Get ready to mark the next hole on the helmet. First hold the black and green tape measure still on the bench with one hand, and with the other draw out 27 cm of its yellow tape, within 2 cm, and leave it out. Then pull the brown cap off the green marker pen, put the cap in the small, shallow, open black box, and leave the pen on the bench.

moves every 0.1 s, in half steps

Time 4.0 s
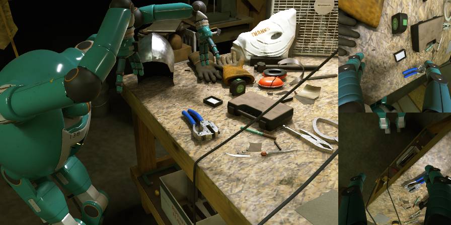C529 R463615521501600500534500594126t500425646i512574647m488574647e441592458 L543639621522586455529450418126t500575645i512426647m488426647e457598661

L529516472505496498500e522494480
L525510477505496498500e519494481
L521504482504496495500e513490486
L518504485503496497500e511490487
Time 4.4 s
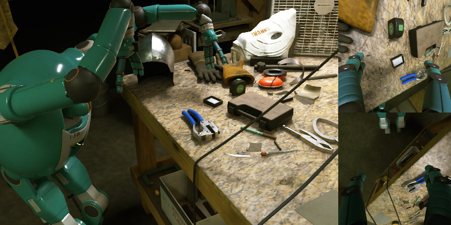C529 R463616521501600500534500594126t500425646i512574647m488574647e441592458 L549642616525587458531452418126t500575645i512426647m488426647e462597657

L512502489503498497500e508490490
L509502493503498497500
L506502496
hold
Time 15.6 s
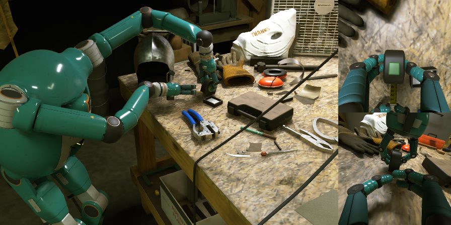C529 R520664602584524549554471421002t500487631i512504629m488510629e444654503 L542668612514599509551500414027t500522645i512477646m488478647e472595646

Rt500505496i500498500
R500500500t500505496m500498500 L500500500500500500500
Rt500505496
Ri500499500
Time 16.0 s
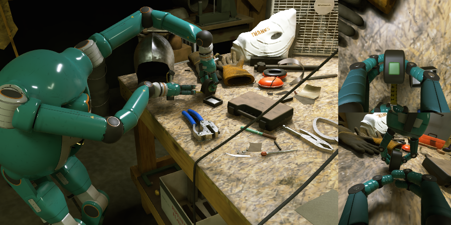C529 R520664602584524549554471421000t500489630i512502629m488507629e444654503 L541668612514599509552500414027t500522645i512477646m488478647e472595646

Rt500504497
Ri500499500
Rt500504497
Rt500502498i500502501m500501501
R499502497t500496499i500510502m500507502 Lt500469485i500525491m500526489
Rt500490500i500517501m500512501
R499502496t500490499i500516500m500513501
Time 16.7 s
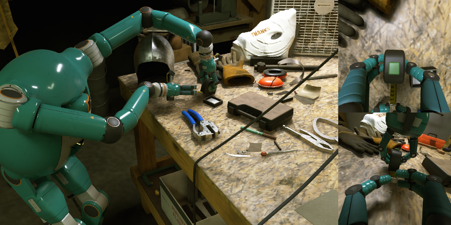C529 R520664601584524549554472421013t500483630i512513630m488515630e444654503 L541668612514599509552500414027t500522645i512477646m488478647e472595646

R499502497t500492500i500511500m500510501
R500502500t500497499m500504500
R503502503m500501500
R505502504
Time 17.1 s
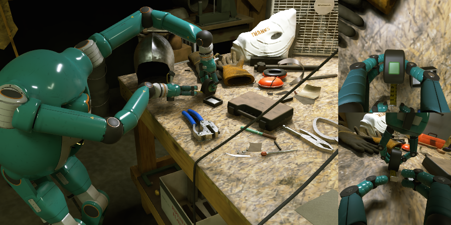C529 R520665601584524549554472421025t500478629i512521631m488521630e444655503 L541668612514599509551500414027t500522645i512477646m488478647e472595646

R507502505
R505502504
R504502501
hold
hold
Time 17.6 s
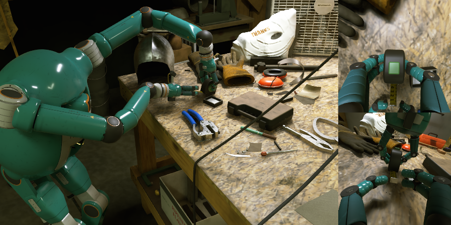C529 R521665602584524549554472421025t500478629i512521631m488521630e444654504 L541668612514599509551500414027t500522645i512477646m488478647e472595646

R501500503t500502500i500498500m500499500
Rt500506500i500495500m500495500
R501498503
R502500501i500495500m500495500
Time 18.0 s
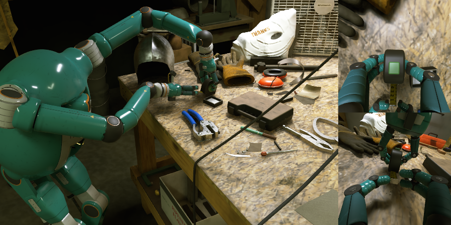C529 R522665602584524549554472421016t500484629i512516631m488517630e444654504 L541668612514599509551500414027t500522645i512477646m488478647e472595646

Rt500502500i500495500m500495500
Rt500502500i500495500m500495500
Rt500503500i500495500m500495500
Rt500498500i500495500m500501500
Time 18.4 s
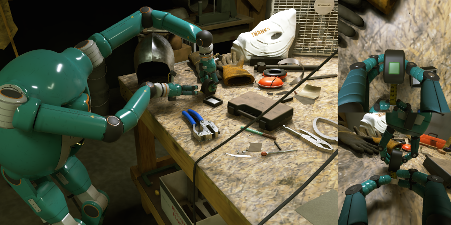C529 R522665602584524549554472421010t500485630i512511631m488513631e444654504 L541668612514599509551500414027t500522645i512477646m488478647e472595646

R499500497i500495500
R497498497i500495500
R491496495t500504499i500498499m500497499
R486494491t500512494i500494495m500490495
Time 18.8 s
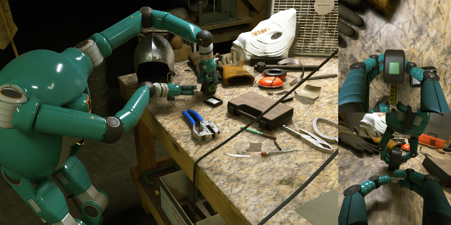C529 R520664601584524549554472421007t500485629i512506630m488513630e444654503 L541668612514599509551500414027t500522645i512477646m488478647e472595646

R477492486t500504500i500498500m500497500
R469488481t500502500i500499500m500499500e502504469
R456484474499500502500t500505498i500494498m500496498e505502461
R445478468497500503500t500501502i500500501m500498501e504502457
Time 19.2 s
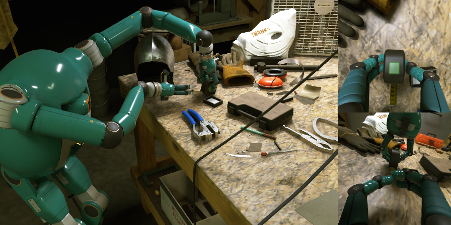C529 R513662596584525549555472421000t500492627i512502628m488507628e445656497 L541668612514599509551500414027t500522645i512477646m488478647e472595646

R435476461496500505500t500503502m500497502e502502452 L500500500
R428472458495500507500t500502502m500498502e502500452
R423470454495500507500t500502499i500498499m500498499e501498454
R421470454495500507500t500509493i500492495m500492495e502496458 Lm500527488
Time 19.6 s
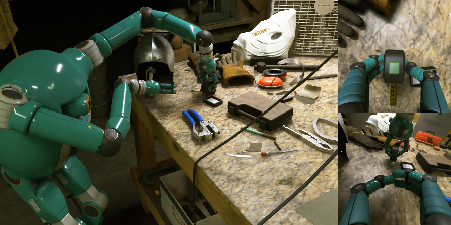C529 R497656586582530548556472422000t500494628i512503630m488505630e445656486 L541668612514599509551500414027t500522645i512477646m488478647e472595646

R425470455495500507500t500515488i500487491m500488491e501492466
R428472458495500507500t500514490i500488492m500489493e501492473
R438476464495500507500t500509495i500492496m500493497e500492481
R449480470496500505500t500504498i500496498m500497499e500494487
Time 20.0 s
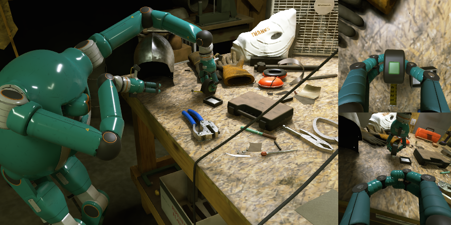C529 R483651577581535547557472423000t500498626i512501629m488502628e445655480 L541668612514599509551500414027t500522645i512477646m488478647e472595646

R465484477497500503500t500500501i500500499m500500501e501494492
R477490486499502504500t500497502i500503501m500503502e501496496
R489494494499502502500t500496501m500503501
Rt500497501
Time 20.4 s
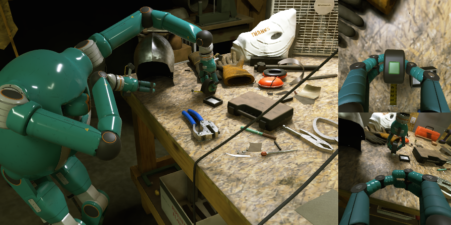C529 R478649575580537547557472423000t500495628i512503630m488504630e446654479 L542668612514599509551500414027t500522645i512477646m488478647e472595646

hold
hold
R533514520501500496500
R568526541505500493500t500496501i500505501m500504501
R590536552505500491500t500489501i500512501m500511501e499510527
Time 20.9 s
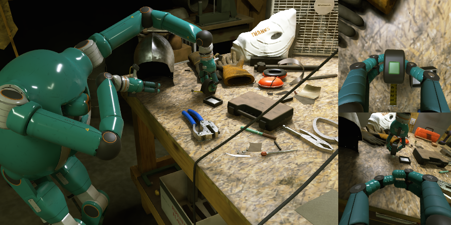C529 R483651577581535547557472423000t500493628i512504630m488506630e445655481 L541668612514599509551500414027t500522645i512477646m488478647e472595646

R593538556506500489500t500485502i500517501m500515501e501506534
R596538559508498490500e499506544
R594536558508498490500t500494500e499506552
R587534554505500491500i500503500e499500557
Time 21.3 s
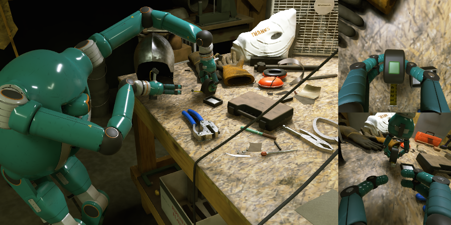C529 R505659592583527548555472421025t500478630i512520631m488520631e445656490 L542668612514599509551500414027t500522645i512477646m488478647e472595646

R580532549
R568526541
R554520534501498498500
R540514525
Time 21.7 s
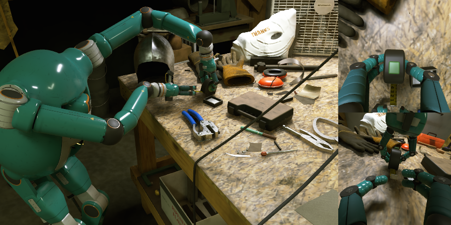C529 R520665601584524549554471421026t500478629i512521631m488521631e444655502 L542668612514599509551500414027t500522645i512477646m488478647e472595646

R528510518
R516506510
hold
hold
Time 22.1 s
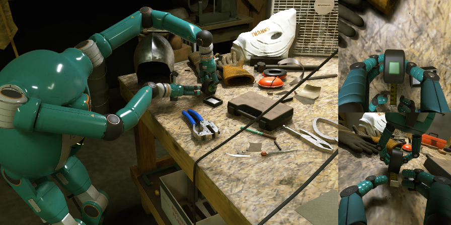C529 R524666603584524549554471421026t500478629i512521631m488521631e444654506 L542668612514599509551500414027t500522645i512477646m488478647e472595646

hold
Rt500507500i500495500m500495500
hold
Ri500494500m500494500
Rt500503500i500494500m500494500
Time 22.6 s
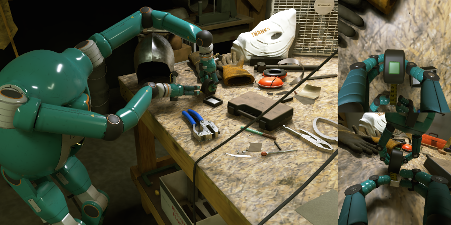C529 R524666603584524549554471421016t500484629i512517631m488516631e444654506 L542668612514599509551500414027t500522645i512477646m488478647e472595646

Ri500494500m500494500
Rt500502500i500494500m500494500
Rt500497500i500494500m500499500
Ri500494500m500500499
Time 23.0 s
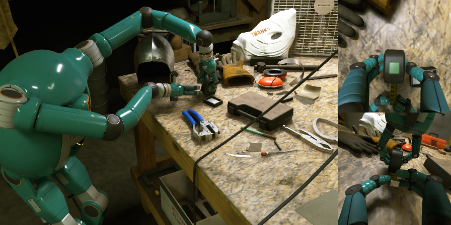C529 R524666603584524549554471421010t500484630i512510631m488512632e444654506 L542668612514599509551500414027t500522645i512477646m488478647e472595646

Ri500494500
R499500502t500509496i500496496m500492496
Rt500516491i500492493m500486493
Rt500520487i500489490m500483490
